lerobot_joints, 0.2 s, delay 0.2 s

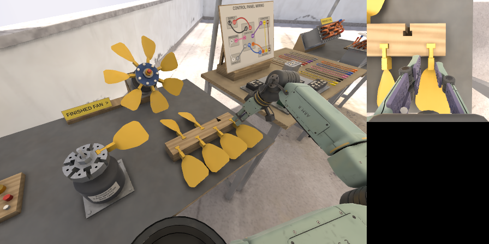R joints 86 95 -82 92 -75 77 157, 723 -301 101, 32 19 -93, 49 -87 -1, 26. Torso joints 604. Base. Camera 239 -6 558, 72 -5 -69, -7 -100 0
{"j1.pos": 86.1, "j2.pos": 95.1, "j3.pos": -82.2, "j4.pos": 92.0, "j5.pos": -75.4, "j6.pos": 77.4, "j7.pos": 157.4, "grip.pos": 22, "t1.pos": 603.5, "forward.pos": 0.0, "left.pos": 0.0, "turn_left.pos": 0.0}

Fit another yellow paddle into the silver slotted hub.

{"j1.pos": 85.8, "j2.pos": 94.7, "j3.pos": -83.0, "j4.pos": 91.4, "j5.pos": -76.4, "j6.pos": 76.7, "j7.pos": 157.2, "grip.pos": 22, "t1.pos": 603.6, "forward.pos": 0.0, "left.pos": 0.0, "turn_left.pos": 0.0}
